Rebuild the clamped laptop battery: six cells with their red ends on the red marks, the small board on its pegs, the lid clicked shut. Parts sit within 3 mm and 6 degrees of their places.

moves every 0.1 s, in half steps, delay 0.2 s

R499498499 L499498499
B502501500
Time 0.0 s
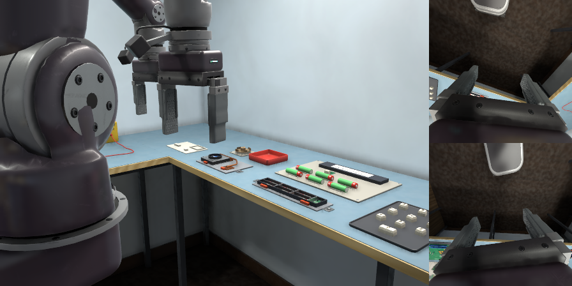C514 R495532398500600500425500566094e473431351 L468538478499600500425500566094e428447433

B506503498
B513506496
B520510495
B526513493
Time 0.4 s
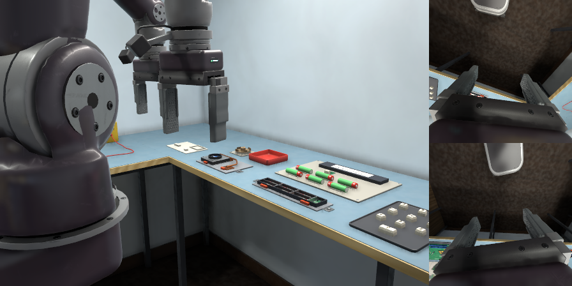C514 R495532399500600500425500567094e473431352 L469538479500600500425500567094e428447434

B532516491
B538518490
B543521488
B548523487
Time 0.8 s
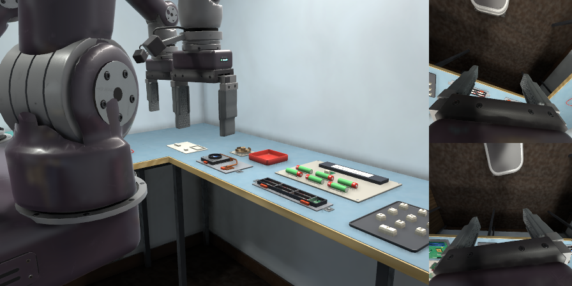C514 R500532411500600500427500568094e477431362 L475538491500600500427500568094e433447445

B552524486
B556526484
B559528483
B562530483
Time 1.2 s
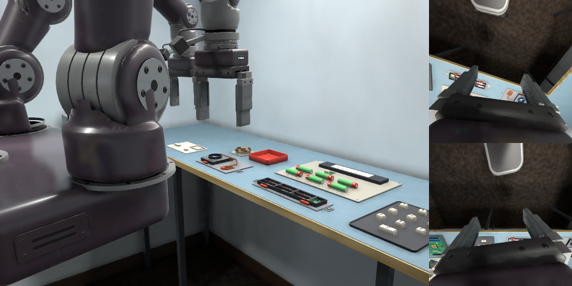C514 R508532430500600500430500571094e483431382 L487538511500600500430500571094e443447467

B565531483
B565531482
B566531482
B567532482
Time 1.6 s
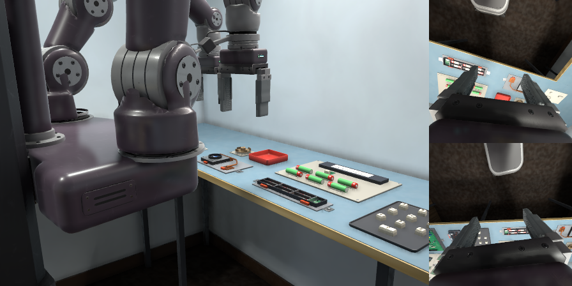C514 R521532454499600499433500575094e493431406 L504538536499600500433500575094e457447493

B566531482
B565531482
B562529483
B560528483
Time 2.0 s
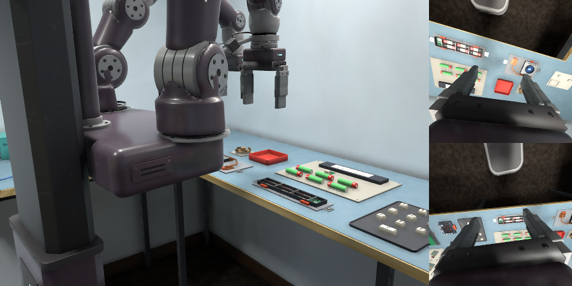C514 R535532479499600499438500578094e504431433 L522538562499600500438500578094e473447521

B555527484
B551525486
B548523487
B543520488
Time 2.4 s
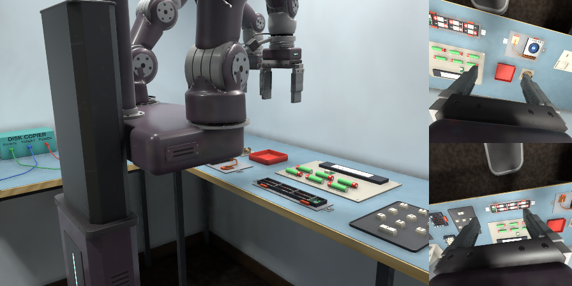C514 R549532500499600499442500581094e516431455 L540538583499600500442500581094e489447546

B537518490
B532516491
B525512493
B520509495
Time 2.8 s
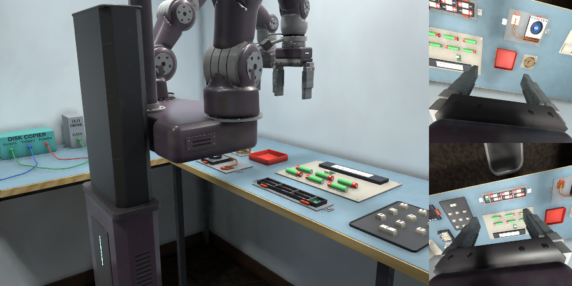C514 R559532514499600499444500583094e525431472 L553538598499600500444500583094e502447563

B513506497
B506503498
hold
hold
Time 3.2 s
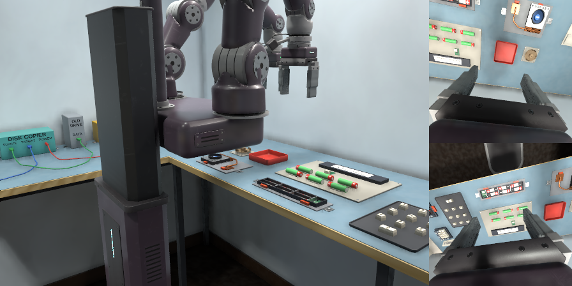C514 R563532520499600499445500584094e530430479 L559538604499600500445500584094e508446571

R497500496 L497500496
R500512500e503514504 L500514500e503516502
R502530501e503532502 L502530501e502532501
R500542500e502542501 L500542500e502544501
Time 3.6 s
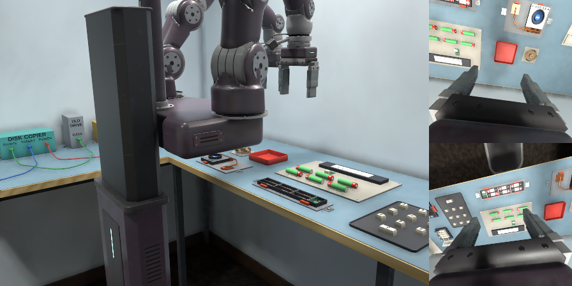C514 R563533520499600500446500584094e530431480 L559538603500600500446500584094e508447571

R498546499e501544503 L498544499e502544501
R497542498e502544501 L497542498e502542501
R499532497e497540496 L497532498e498540499
R499514497e497522496 L499512497
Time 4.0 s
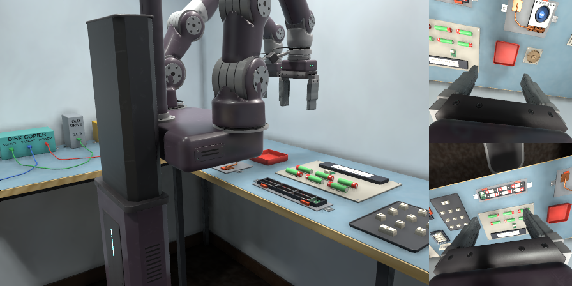C514 R563542520499600499446500584094e531438480 L559548604499600500445500584094e509455572

hold
hold
hold
R498500499
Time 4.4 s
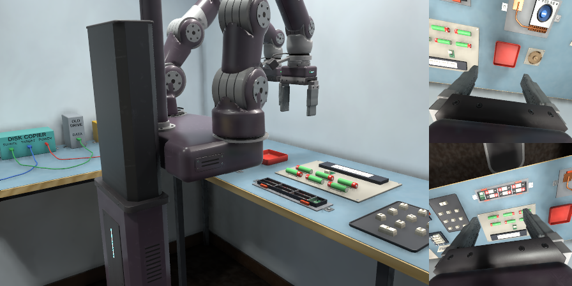C514 R563545520499600500446500584094e530444480 L559551604500600500445500584094e508460571

R500500500500498500500 L497500501
R508510507500486500500 L496500503
R518522517500470500460 L494498506
R532538529500454500460 L492498509
R542552540501444498460 L491498511
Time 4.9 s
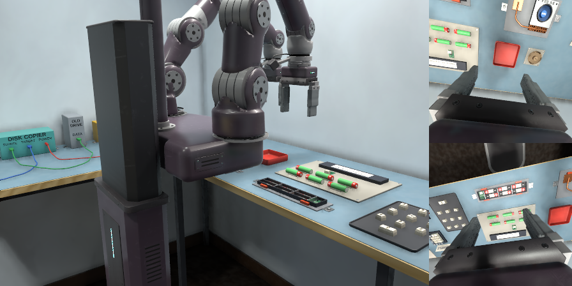C514 R564546521499600500442500582094e531444481 L559551604499600500446500584094e508460572

R548562545501440498474 L489500512
R550564546501438498500 L489498512
R550568546501436498500 L489498512
R547568543503438499500 L490498510
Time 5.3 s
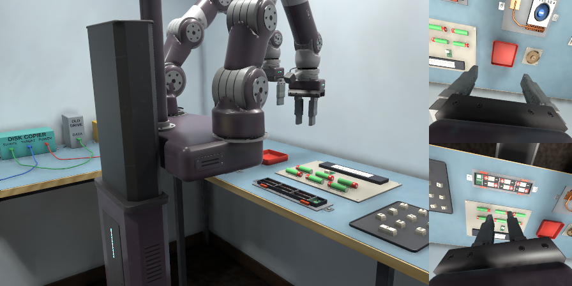C514 R573556529499600499416500554029e542450493 L557551607500600500446500584094e507460573

R547570543503438499500 L490498510
R545574542501438498500 L489498512
R542576540502438497500 L489498512
R541580537504436497500 L489498512
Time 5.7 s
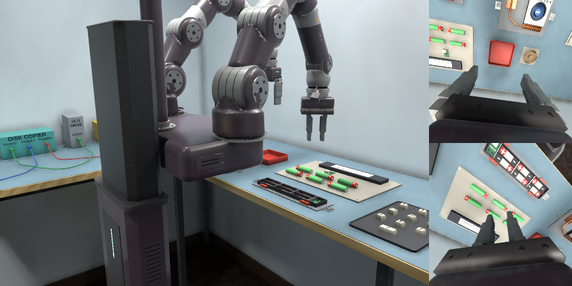C514 R584571539499600499400499510029e554462505 L555551609500600500446500584094e506460574

R533578530501440498500 L490498510
R526576524501446498500 L492498509
R515560513502458497500 L493498508
R507540504504472497500 L494498503
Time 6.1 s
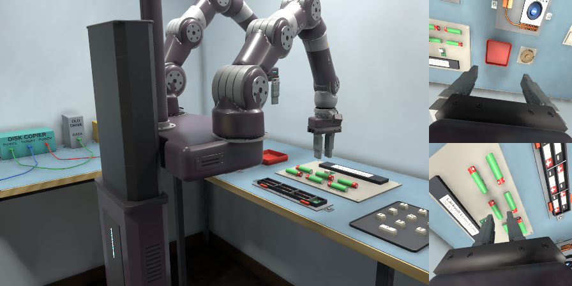C514 R592588547499600499406499465029e563478515 L553551612500600500446500584094e505460575

R502520501503484499500 L496498500
hold
hold
hold
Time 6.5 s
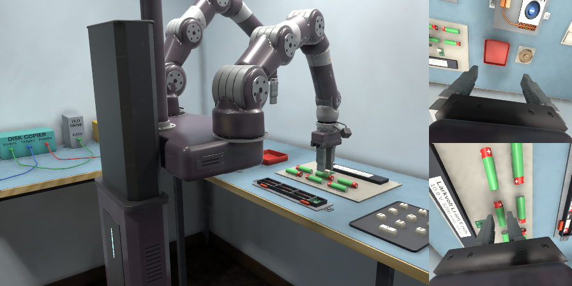C514 R595598549500600500417500444029e566486518 L552551614500600500445500584094e505460576

hold
hold
R497496496 L497496496
hold
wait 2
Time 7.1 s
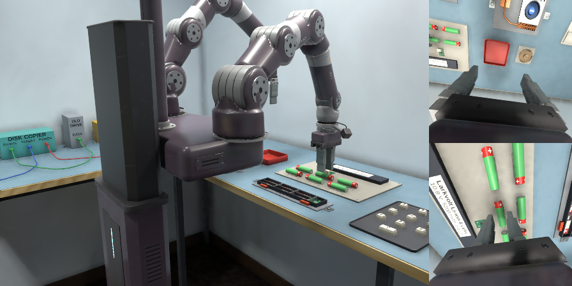C514 R595598549500600500417500444029e566486518 L552551614499600500445500584094e505460576

R499516502
R499530502
R497528501
R500516500501498498500
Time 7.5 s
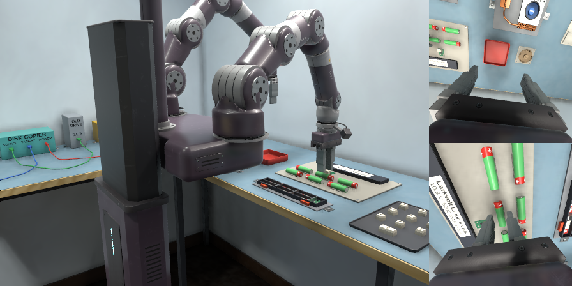C514 R595599549500600500417500444029e566487518 L552551614499600500445500584094e505460576

hold
hold
hold
R499498497500500500486
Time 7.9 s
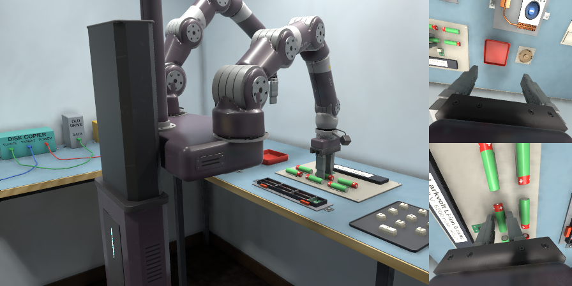C514 R595603549500600500418500443029e567490519 L552551614499600500445500584094e505460576

hold
hold
R498498499500500500495
R495490497
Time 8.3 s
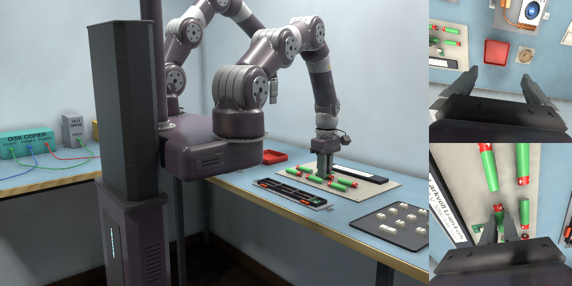C514 R595603549500600500418500443018e567490519 L552551614499600500445500584094e505460576

R489476496
R471468491
R446464486
R428470480
R416480478
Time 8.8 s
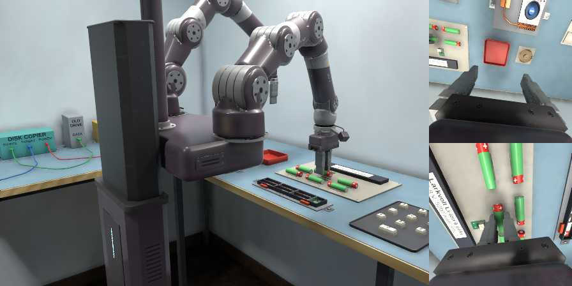C514 R592600548500600500417501444017e565486519 L552551614499600500445500584094e505460576

R411488475
R411494475
R409498474
R411502475
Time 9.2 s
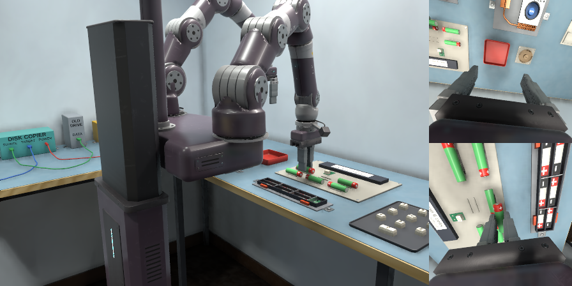C514 R575595544501600500417501444017e555477518 L552551614499600500445500584094e505460576

R411506475
R416508478
R430508481
R451510486
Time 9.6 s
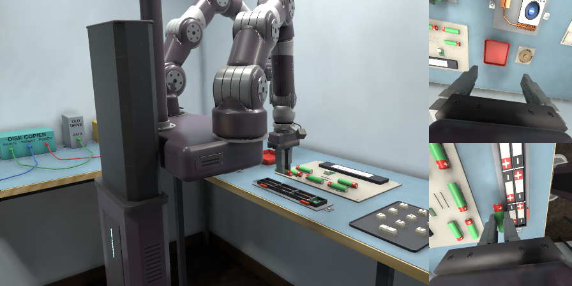C514 R556596539501600500417501444017e545473520 L552551614499600500445500584094e505460576

R474508490
R490504494
R497500498
hold
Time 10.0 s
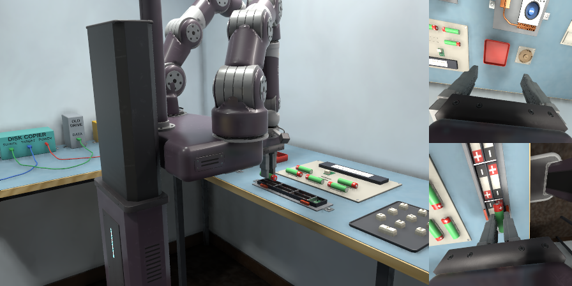C514 R546598536501600500418501443017e539473522 L552551614499600500445500584094e505460576

hold
R499508497
R501518498
R501520498
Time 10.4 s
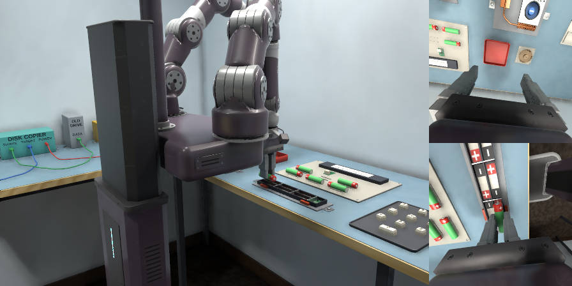C514 R545598537501600500417500444017e539474522 L552551614499600500445500584094e505460576

R499516497
R499512497
R499508497
hold
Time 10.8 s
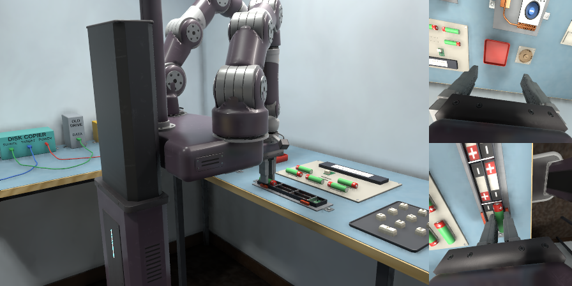C514 R545603537500600500417500444017e540477524 L552551614499600500445500584094e505460576

hold
R499500497
R499500497500500500510
R499498497500500500504
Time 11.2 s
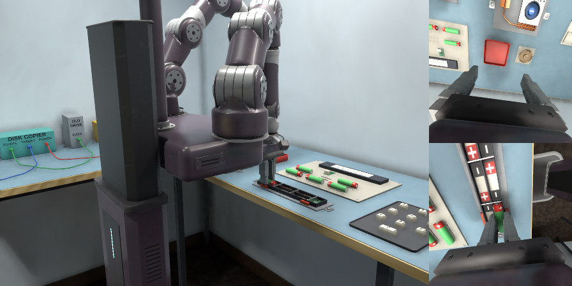C514 R545603537501600500417500443017e540478525 L552551614499600500445500584094e505460576

hold
hold
hold
R501484498
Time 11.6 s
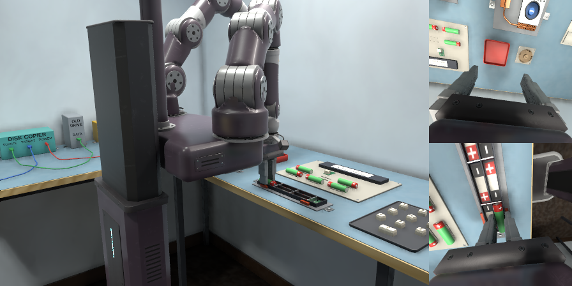C514 R545603536500600500417500444021e540478524 L552551614499600500445500584094e505460576

R503472502
R519472515
R540480531500500500508
R558486548
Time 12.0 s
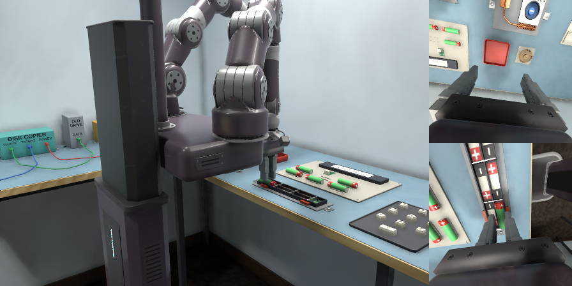C514 R546599537500600500418500443021e540475523 L552551614499600500445500584094e505460576

R565492555
R569496557
R569496557
R569498557
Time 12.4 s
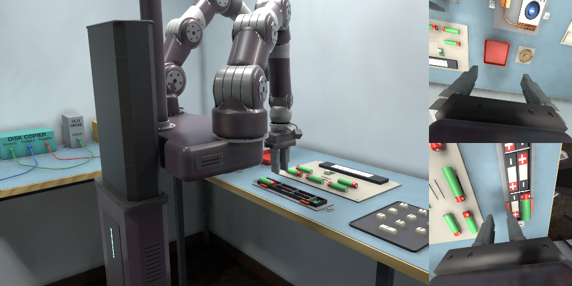C514 R559597548500600500418500443029e545476523 L552551614499600500445500584094e505460576

R569500557
R564502554
R558504548
R542506535
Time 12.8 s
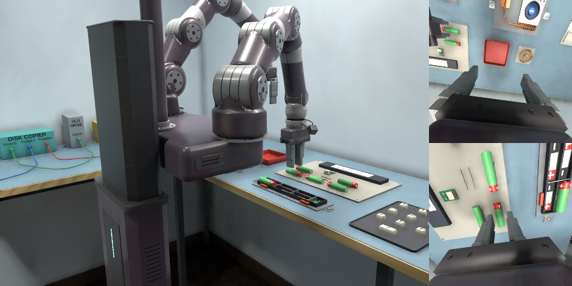C514 R574597560500600500418499443029e552483525 L552551614500600500445500584094e505460576

R527504522
R513502510
hold
hold
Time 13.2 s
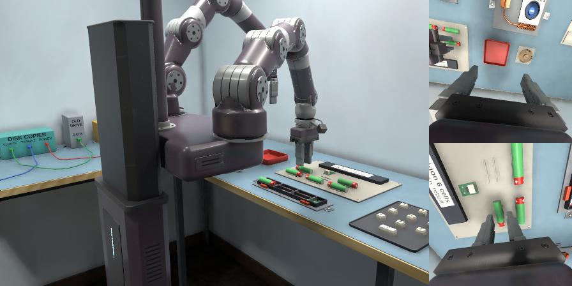C514 R582598567500600500418500443029e556490528 L552551614499600500445500584094e505460576

hold
R498514499
R497528498
R497526496500502500500
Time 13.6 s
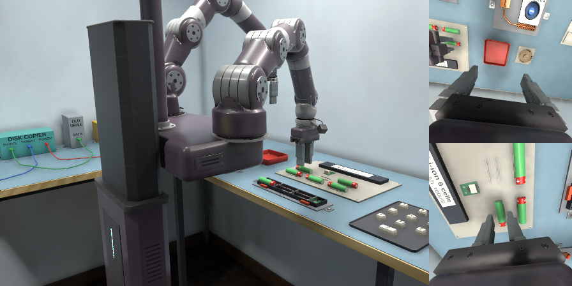C514 R582598568500600500418500443029e556491528 L552551614499600500445500584094e505460576

R499514497
R499506497
hold
hold
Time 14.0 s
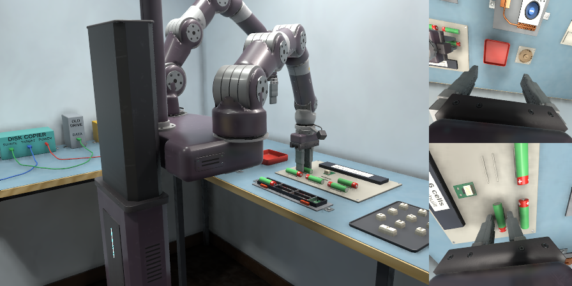C514 R582603568500600500417500444029e557494529 L552551614499600500445500584094e505460576

R499498497500500500485
hold
hold
hold
R499496497
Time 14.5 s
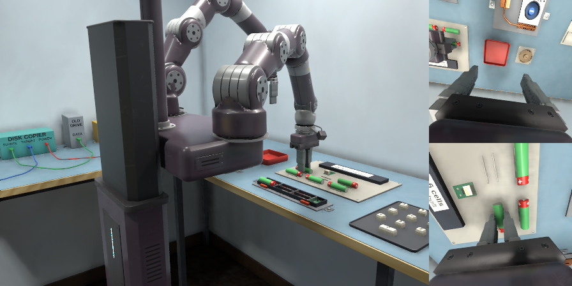C514 R582604567500600500417500444017e557495529 L552551614499600500445500584094e505460576

R494482494500500500495
R485468487499500502500
R467464470497500505500
R449468453494500510500
R437476441490500513500
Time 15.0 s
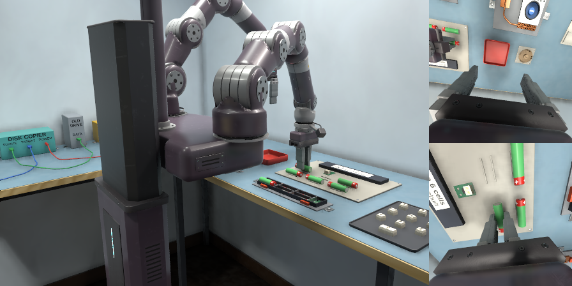C514 R581600566500600500417500444017e556491528 L552551614499600500445500584094e505460576

R431486436489500515500
R429496435489500515500
R429502435489498515500
R432504437489500515500
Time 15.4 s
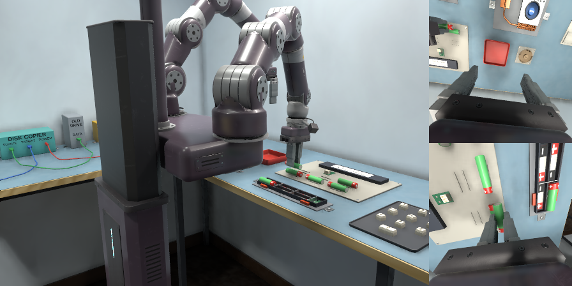C514 R570596557493600495417492444017e552482524 L552551614499600500445500584094e505460576

R438508442490500513500
R453510457491500511500
R470508472495500509500
R485506485
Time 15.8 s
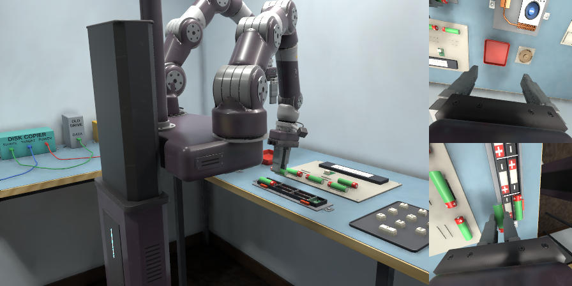C514 R554597543482598488419478445017e549479523 L552551614499600500445500584094e505460576

hold
R499498497
hold
R499500497
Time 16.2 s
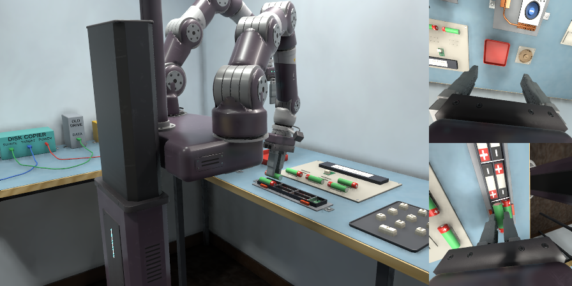C514 R550598539478597486420474446017e549480524 L552551614499600500445500584094e505460576

R497508498
R496516500
R498518499
R498514499500498500510
R499506497500498500504
